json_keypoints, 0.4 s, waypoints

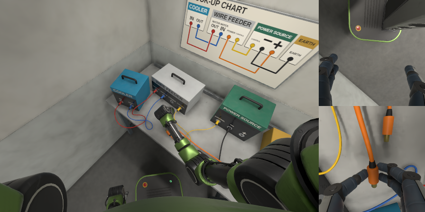R 536 -110 933, 12 8 -99, -57 82 0, 15, tips 0 -14 144, 12 18 146, -12 18 146. L 31 224 746, -2 0 -100, -100 0 2, 126, tips 0 75 145, 12 -74 147, -12 -74 147. Base. Head -7 57. Camera 100 -8 1815, 54 -6 -84, -12 -99 0
{"right": {"points": [522.2, -119.9, 1052.0, 546.1, -124.4, 933.2, 526.2, -95.6, 933.3], "thumb": [0.0, -14.0, 143.8], "index": [11.5, 18.2, 145.9], "middle": [-11.5, 18.0, 146.2]}, "left": {"points": [32.6, 224.6, 866.0, -42.3, 224.5, 747.1, 103.8, 224.2, 744.9], "thumb": [0.0, 75.2, 145.4], "index": [11.5, -74.1, 146.5], "middle": [-11.5, -74.1, 146.5]}, "base": [0.0, 0.0, 0.000], "head": [-0.119, 1.001]}

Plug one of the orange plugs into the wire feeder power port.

{"right": {"points": [558.7, -125.9, 1060.1, 573.0, -116.9, 940.9, 569.5, -97.4, 943.6], "thumb": [0.0, 12.0, 129.8], "index": [11.5, -6.2, 135.1], "middle": [-11.5, -8.0, 134.2]}, "left": {"points": [32.6, 224.6, 866.0, -42.2, 224.5, 747.1, 103.9, 224.2, 744.9]}, "base": [0.0, -0.1, 0.000]}
